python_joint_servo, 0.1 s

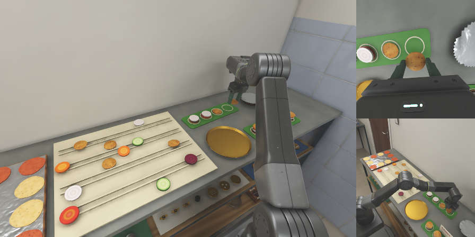R joints 31 61 37 3 77 -32, 650 -421 78, 10 0 -99, 0 -100 0, 54. Torso joints 411. Base. Camera 44 319 601, 69 -41 -60, -49 -87 3
arm.servo_j([0.545, 1.064, 0.644, 0.053, 1.346, -0.552])
arm.gripper.move(0.054)
torso.move(0.411)
base.move(0.000, 0.000, 0.000)

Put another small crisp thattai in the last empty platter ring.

arm.servo_j([0.542, 1.071, 0.634, 0.052, 1.348, -0.550])
arm.gripper.move(0.052)
